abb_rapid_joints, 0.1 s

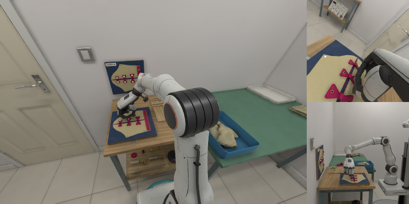R joints -6 14 95 15 84 -121, 562 186 35, 0 -1 -100, 2 100 -1, 0, tips 24 58 153, 27 74 155, 9 63 94, -14 59 84, -30 58 76. Torso joints 271. Base. Head -14 37. Camera 26 136 553, 78 -19 -60, -24 -97 0
MoveAbsJ [-5.8,13.8,95.4,14.9,83.7,-120.7], vmax, fine, tool0;
g_MoveTo 0.0;
Set_thumb [24.2,57.6,153.2];
Set_index [27.3,73.7,155.5];
Set_middle [9.0,63.2,93.6];
Set_ring [-14.0,59.5,83.7];
Set_little [-30.4,57.6,76.1];
Set_torso [271.2];
Set_base [0.0,0.0,0.0];
Set_head [-13.6,36.6];

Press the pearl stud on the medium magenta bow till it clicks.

MoveAbsJ [-5.8,14.0,96.0,15.3,83.0,-120.9], vmax, fine, tool0;
g_MoveTo 0.2;
Set_thumb [24.4,56.7,153.1];
Set_index [26.5,74.2,155.5];
Set_middle [9.0,63.0,92.1];
Set_ring [-14.5,60.4,80.9];
Set_little [-30.4,58.2,74.0];
Set_base [0.0,0.1,0.0];
